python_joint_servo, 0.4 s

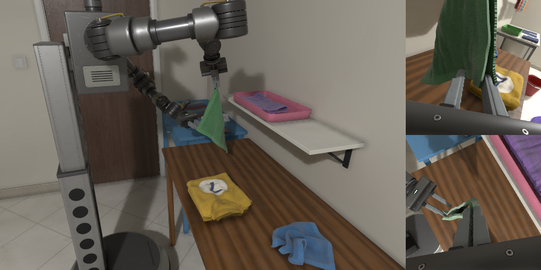R joints 101 31 -94 120 -64 -11 108, 525 -91 461, 34 37 -86, 90 -38 19, 3. L joints 37 31 -87 97 8 0 42, 471 -29 237, 39 -90 -20, -92 -40 0, 26. Torso joints 933. Base. Camera 27 -1169 699, 35 86 -38, 93 -37 1
right.servo_j([1.756, 0.541, -1.635, 2.092, -1.123, -0.198, 1.893])
right.gripper.move(0.003)
left.servo_j([0.644, 0.536, -1.520, 1.690, 0.142, 0.000, 0.733])
left.gripper.move(0.026)
torso.move(0.933)
base.move(0.000, 0.000, 0.000)

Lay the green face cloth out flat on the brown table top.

right.servo_j([1.756, 0.541, -1.635, 2.092, -1.123, -0.198, 1.895])
left.servo_j([0.644, 0.535, -1.520, 1.688, 0.141, 0.001, 0.734])
left.gripper.move(0.013)
